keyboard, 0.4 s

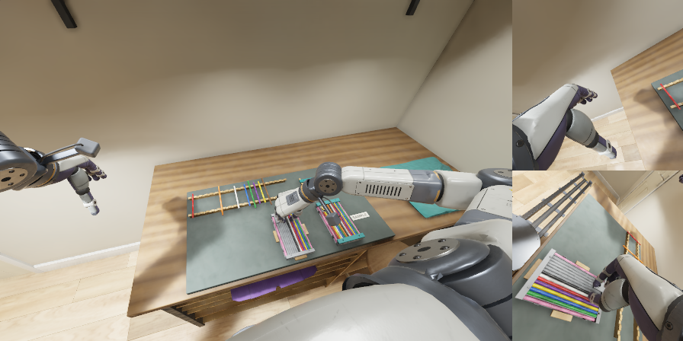R 105 568 324, 8 99 12, -99 9 -12, 4, tips 15 32 125, 16 59 126, 6 44 74, -10 41 66, -22 39 59. L -391 361 284, 0 100 0, 42 0 -91, 96, tips 15 12 123, 21 -106 124, 4 -106 125, -13 -107 122, -28 -104 102. Base. Camera 1430, 0 71 70, 100 0 0

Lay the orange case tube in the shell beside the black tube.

R> a79 r6 w41 k2 q1 j2 x3 thumb 0 2 0
